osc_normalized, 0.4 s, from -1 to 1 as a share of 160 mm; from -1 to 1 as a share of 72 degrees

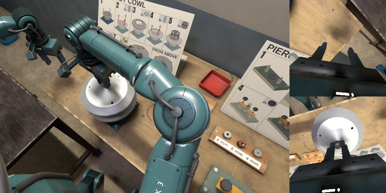R 452 57 198, 0 0 -100, 25 97 0, 21. L 509 342 118, -1 0 -100, -17 99 0, 68. Base. Camera 205 -221 690, 43 23 -87, 38 -92 -5

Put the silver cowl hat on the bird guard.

[0.005, 0.006, -0.041, -0.002, 0.003, 0.004, 0.80, 0.000, 0.000, 0.000, 0.000, 0.000, 0.000, -0.23, 0.000, 0.000, 0.000]
